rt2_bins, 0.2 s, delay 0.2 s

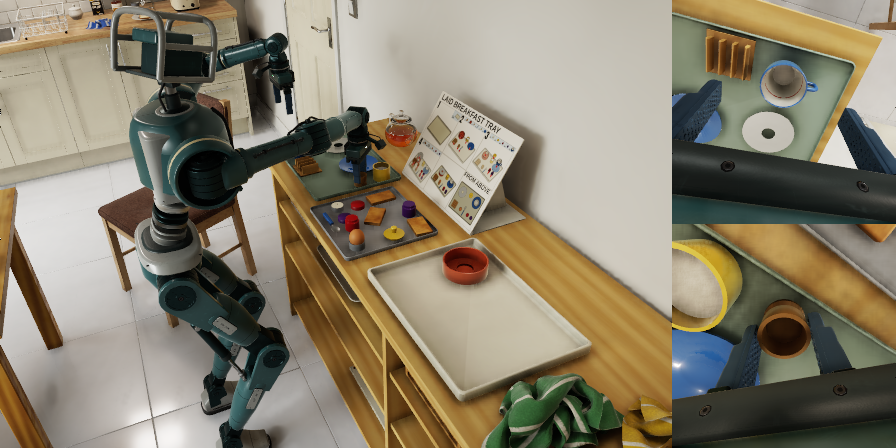R 569 46 36, 1 0 -100, -71 -71 -1, 44. L 420 332 215, 0 0 -100, -1 100 0, 110. Base. Camera -112 -1535 976, 29 79 -55, 92 -38 -6

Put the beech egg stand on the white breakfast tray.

0 128 126 140 128 128 126 164 128 128 128 128 128 128 0 128 128 128
